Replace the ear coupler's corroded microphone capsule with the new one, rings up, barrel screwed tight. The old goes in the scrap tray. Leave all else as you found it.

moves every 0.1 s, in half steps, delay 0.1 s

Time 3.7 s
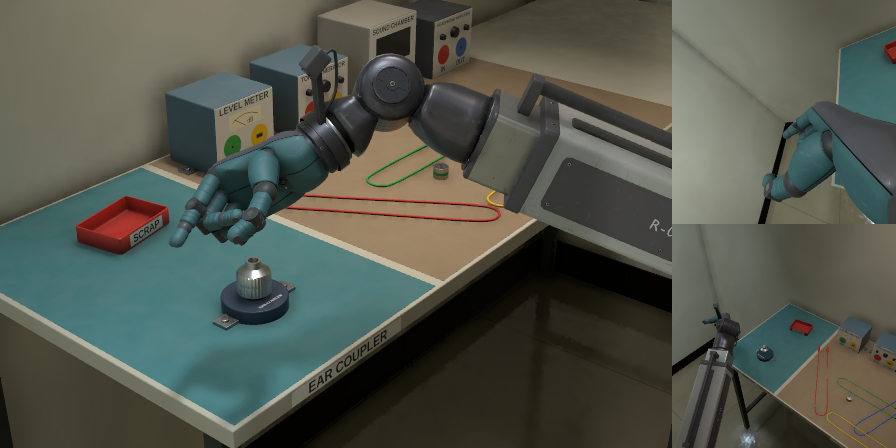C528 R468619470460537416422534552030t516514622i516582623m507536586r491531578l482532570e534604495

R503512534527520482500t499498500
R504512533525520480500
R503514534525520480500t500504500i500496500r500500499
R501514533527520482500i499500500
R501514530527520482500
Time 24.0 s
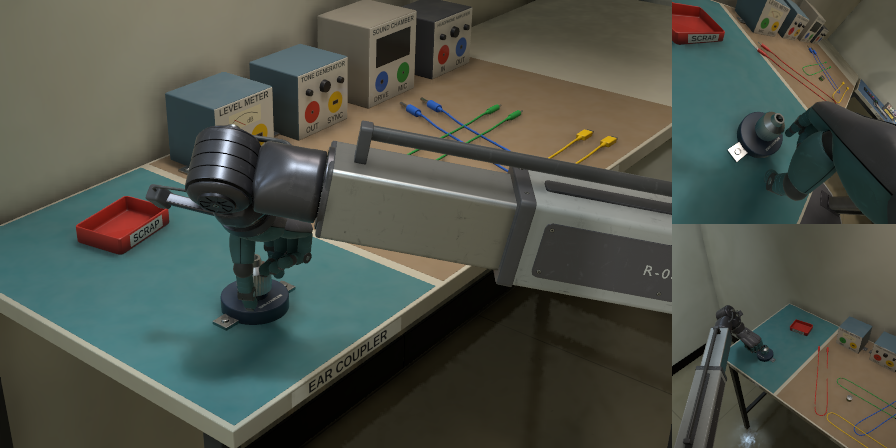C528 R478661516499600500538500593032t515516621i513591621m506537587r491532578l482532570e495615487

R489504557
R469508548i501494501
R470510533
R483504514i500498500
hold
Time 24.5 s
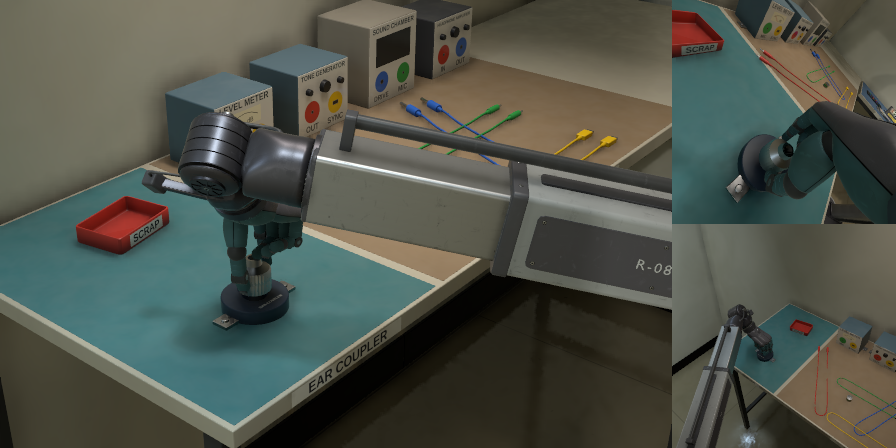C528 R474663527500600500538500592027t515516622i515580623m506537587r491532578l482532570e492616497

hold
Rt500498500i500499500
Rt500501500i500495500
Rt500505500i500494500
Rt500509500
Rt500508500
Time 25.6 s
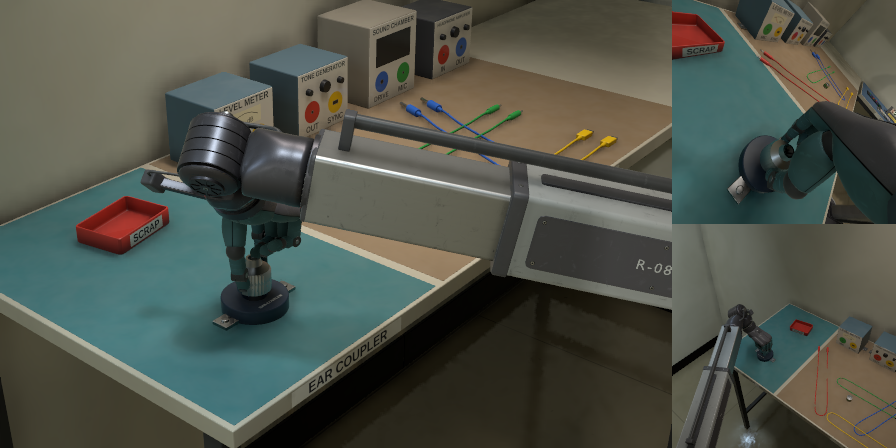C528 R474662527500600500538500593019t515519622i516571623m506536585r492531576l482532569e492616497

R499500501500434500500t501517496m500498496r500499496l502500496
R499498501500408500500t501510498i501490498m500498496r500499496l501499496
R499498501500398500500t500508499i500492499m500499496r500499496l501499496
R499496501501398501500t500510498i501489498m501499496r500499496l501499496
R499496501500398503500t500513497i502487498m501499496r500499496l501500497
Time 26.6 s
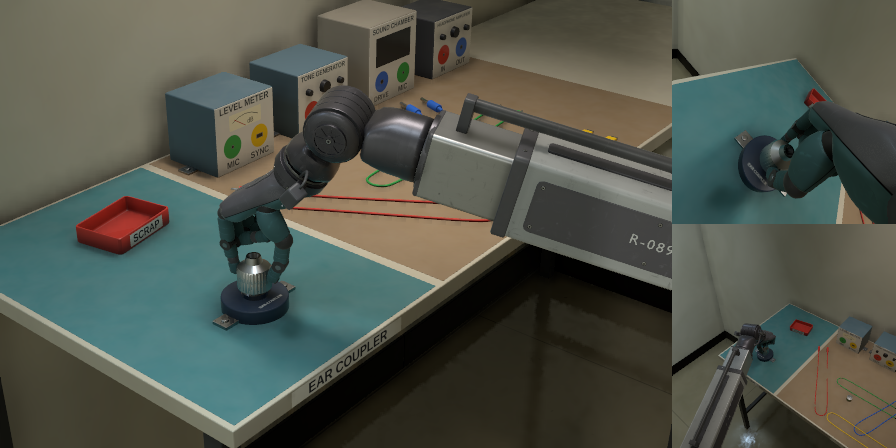C528 R474662527501600501407500536016t515520622i516571623m507532572r492528566l483531557e523616511

R499498501497396500500m500501498r500500497
R499498501497398500500
R500498503497398500500
R500498503497424500500
R499498501497462500500
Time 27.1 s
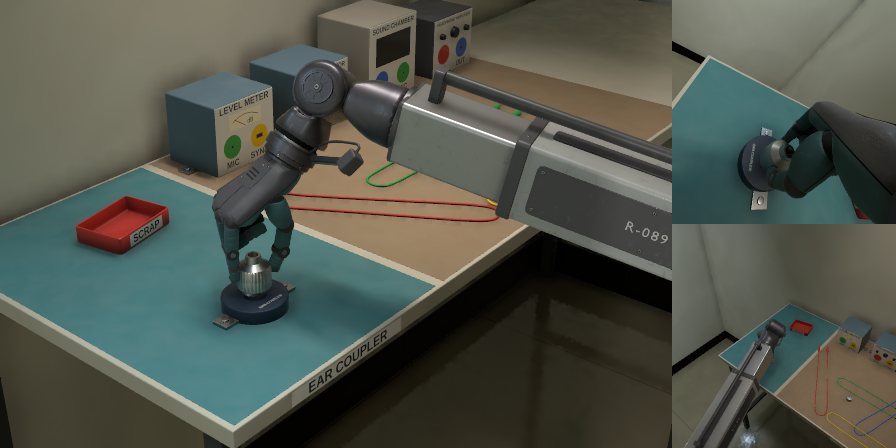C528 R474661527500600501414500448016t515520622i515571623m507532570r492528564l483531556e519616531

hold
hold
Rt501512498i502487498
R500490500500508500500t500508499i501492499
R500478500500518500500
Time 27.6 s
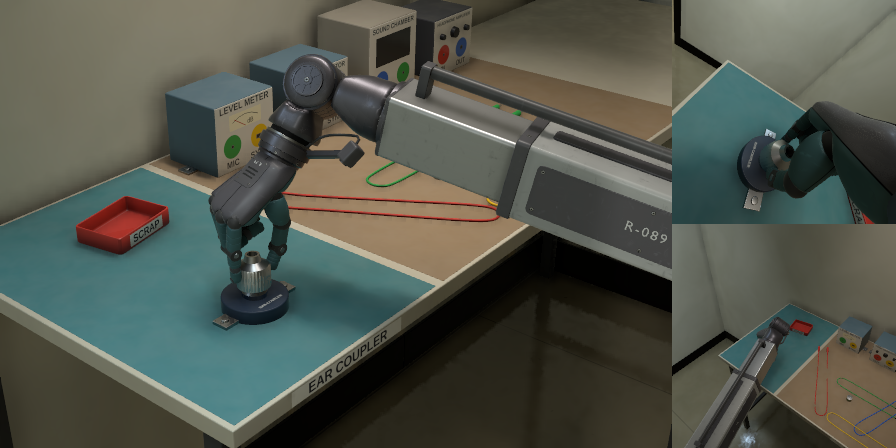C528 R474661527500600500419500441017t515520622i516571623m507533570r492528564l483531556e516616535

R500464500500526500500t500509498
R497456500500532500500
R486466497499538501500t501511497i501490498
R476482493499538501500t501513497i501487498
R467496487500538500500t501515496i502485497
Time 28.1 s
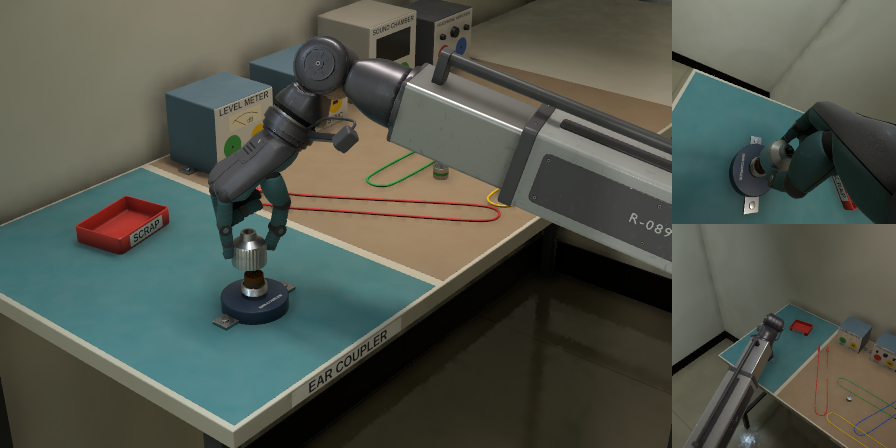C528 R472653526500600500406499465017t515520622i515571623m507533570r492528564l483531556e519609530

R462502487500538500500t501517496i502483497
R458506486500538500500t501519495i502481496
R458506486500538500500i502480496
R458506483500538500500
R459506484500538500500t502519495
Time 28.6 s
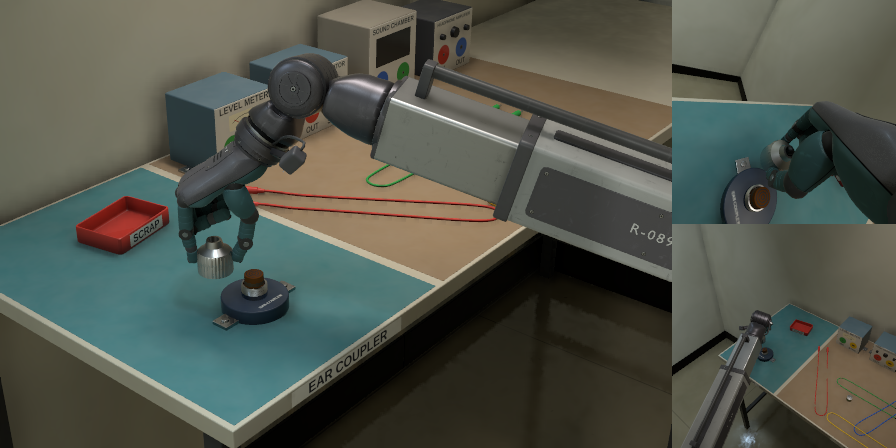C528 R463654523500600499400500496017t515520622i515571623m507533570r492528564l483531556e513609520

R462506487501538501500
R469506489501538501500
R472512489500538500500
R473520490500538500500
R476536493500538500500
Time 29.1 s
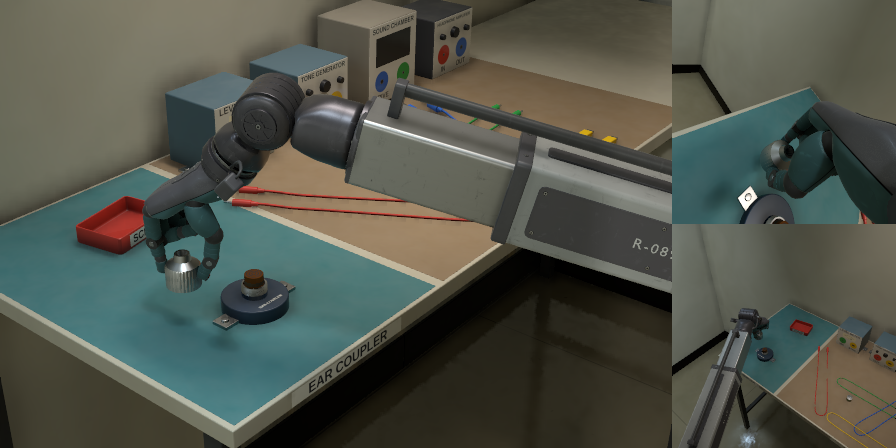C528 R453657519500600500406500534017t515520622i515571623m507533570r492528564l483531556e505611509

R484548496500536500500
R492546497500530500500
R497536500500522500500
R500526503500518500500
R500520503500514500500
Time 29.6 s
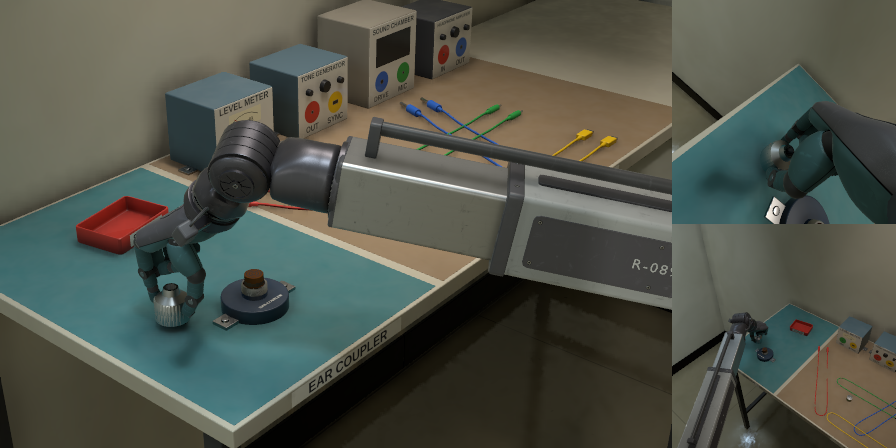C528 R450667518500600500418500558017t515520622i515571623m507533570r492528564l483531556e499620501

R500510500
R500502500500502500500
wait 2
Rt500510498i501490499r500500499
R500502503500502500500t499500500i500501500r500500499
Rt500499500r499500500
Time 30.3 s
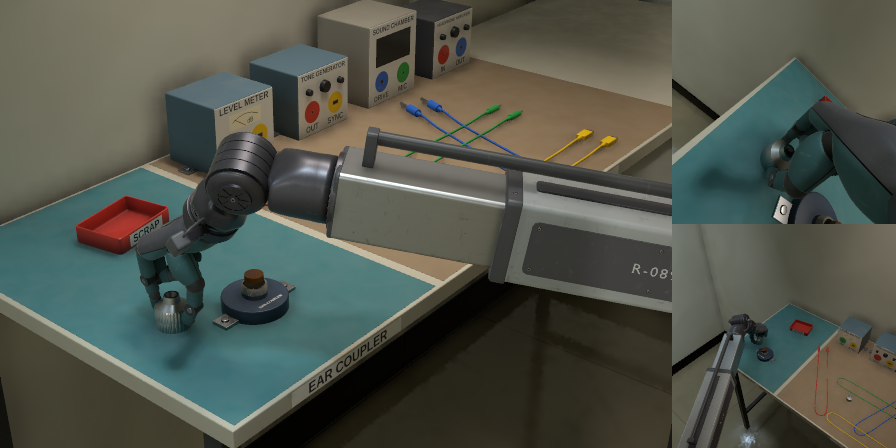C528 R450669518500600500421500562017t515520622i515572623m507533570r492528564l483531556e498622499

R500502503500502500500t500499500r499500500
Rt500499500i500500499r500500499
R499500501500502500500t500499500i500501500r500500499
R500498500t500495500i500505500m500500501r500500501l500500501
R500492500500504500500i500507500m500502505r500501505l500500502
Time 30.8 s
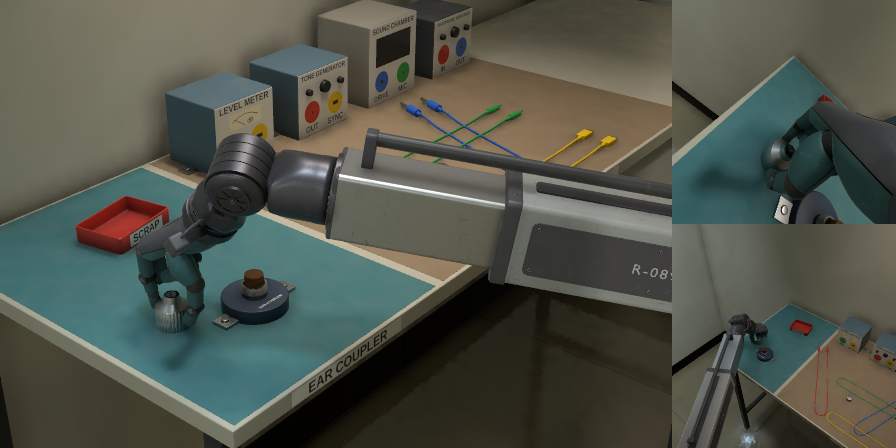C528 R450669518500600500423500563021t515517622i515574623m507533570r492528564l483531556e498622499

R500472503500508500500t500497500m499502510r500501505l500500508
R503452503499512501500t501500500r499503507l500501510
R513442507496518504500t500501500m500501506r499501504l499501506
R530444513493524507500t500501500m500501503r499501503l500501506
R548464523490526513500m500501503r500501503
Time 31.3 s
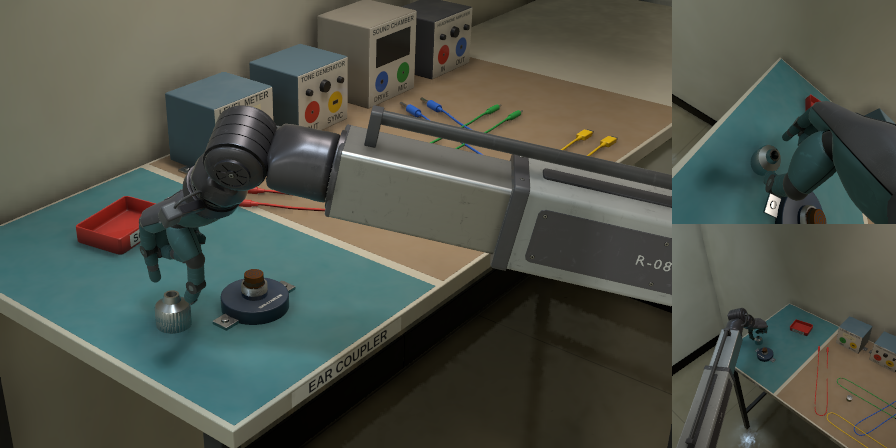C528 R451659518498600498430499571028t515515622i515581623m507535580r491531573l482532565e498615498

R561486527487526518500m500501503r500501503l500500504
R569498530484526521500m500501503r500500502l500501504
R569498530484526521500m500501503r500500501l500501502
R564500527484526521500r500500501l500501502
R552504521486526520500m500501502
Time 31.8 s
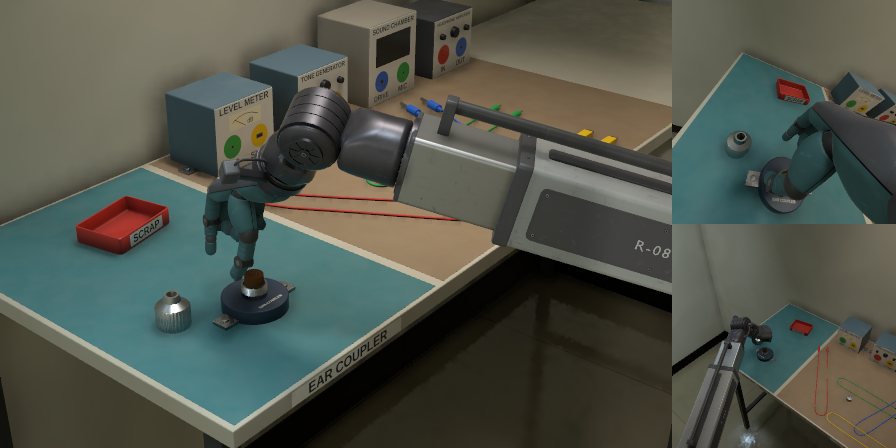C528 R467656525479597489449499586028t515515622i515581623m507536584r491532577l482532570e517613502

R538520516492522511500m500500502
R525536511497516503500
R511538506500512500500
R503530503500510500500
R499516501
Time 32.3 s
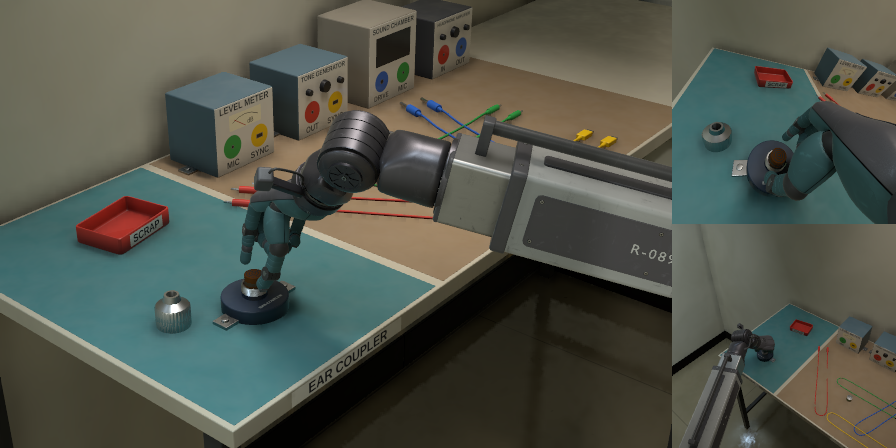C528 R475662527469594488464500593028t515515622i515581623m507536587r491532578l481532570e527620503

hold
hold
R500500503t500501500i500497500
Rt500504500i500493500
Rt500508500i500490500
Rt500510500i500489500
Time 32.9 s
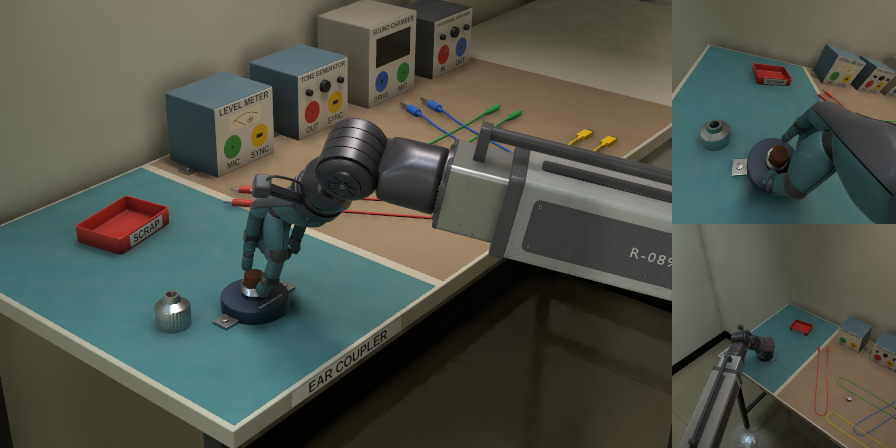C528 R475664527469594489465500594024t515517622i515576623m507536587r491532578l481532570e527621502

Ri500490500
Rt500505500i501491499
Rt500506500i500497500
Rt500503500i500501500
Rt500504500i500504501
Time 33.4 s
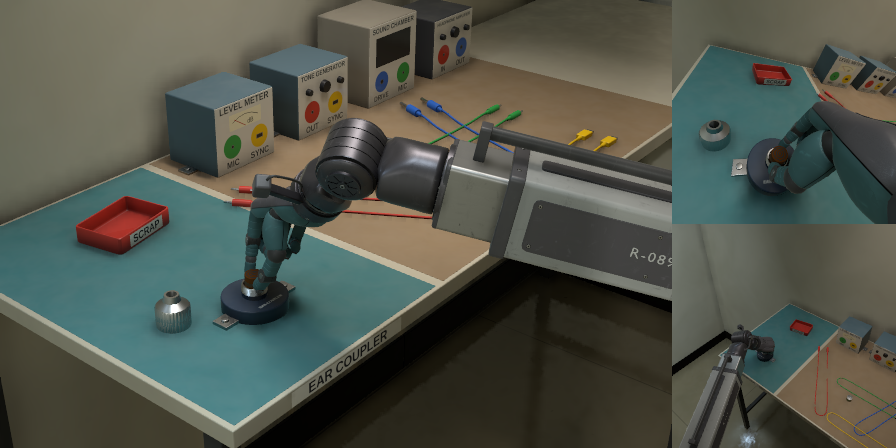C528 R475664527469594489465500594008t515527622i515565623m507536587r491532578l481532570e527621502

Rt500505500
Rt500501500i500501500
Rt500505498i500493499m500500499r500499498l501500499
Rt501510497i501489498m500498496r500499496l501499496
Rt501512496i502488498l502499496
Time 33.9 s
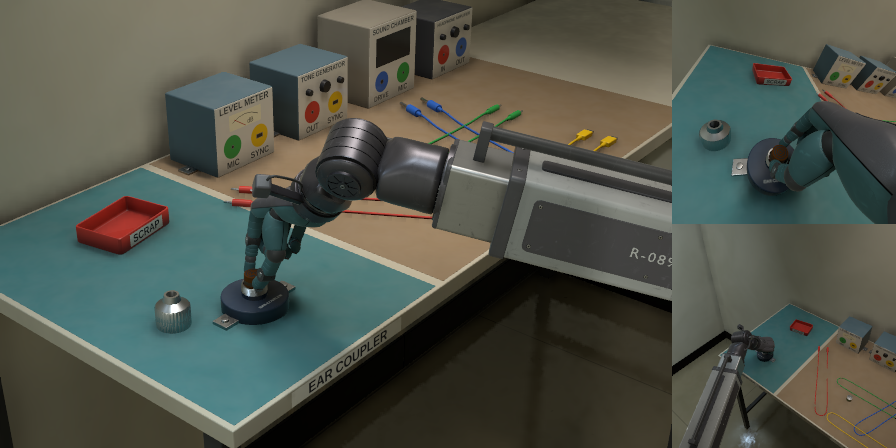C528 R475664527469594489465500594005t515531622i515566623m507536586r491531577l482532570e527621502

R499498501m500498496r500499496l502499496
R499484501i502489498m500498496r500499496l502500496
R497470506m500498496r500499496l501500496
R479464524500502500500t501512496i501490498m500499496r500499496l501499496
R456468547500504500500m500499496r500499496l501499496
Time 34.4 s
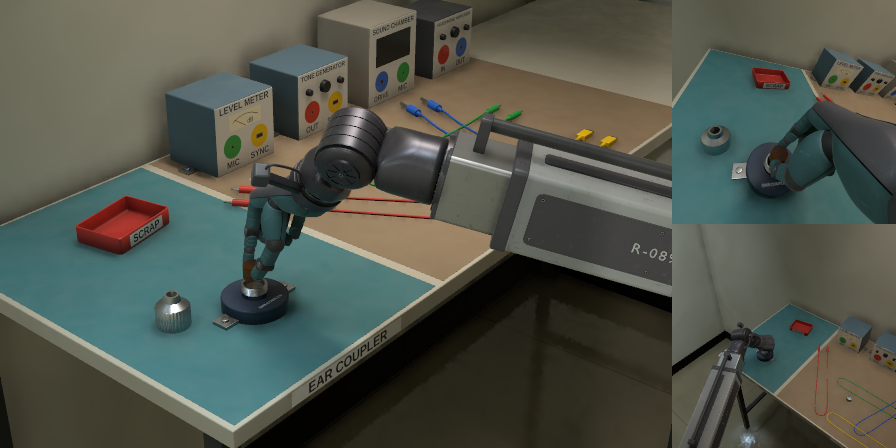C528 R474659528469594489465500594003t515531622i516564623m507532580r492530572l483531563e527619503

R436482564500506500500t502512496m500499496r500499496l501500496
R426494574500508500500m500499496r500499496
R424500579500508500500m500499496r500500496
R421500579500508500500m500500497r500500496l500500499
R422500581500508500500
